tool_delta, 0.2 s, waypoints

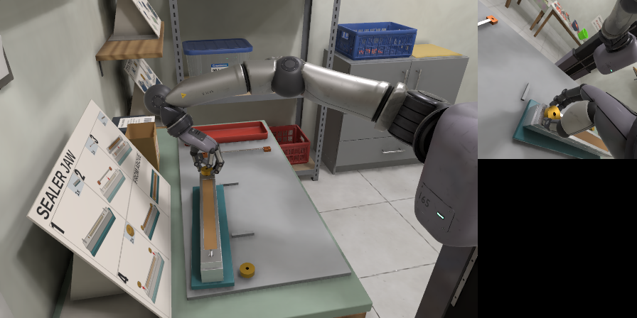R -84 453 727, -1 100 -1, 98 1 -22, 21, tips 14 23 104, 20 55 105, 4 57 104, -8 34 50. Base. Camera 544, -1 51 86, 100 1 0

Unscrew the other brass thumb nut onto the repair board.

R499499499500500426485t500518494i499491498m500491496r500500499 B500500500
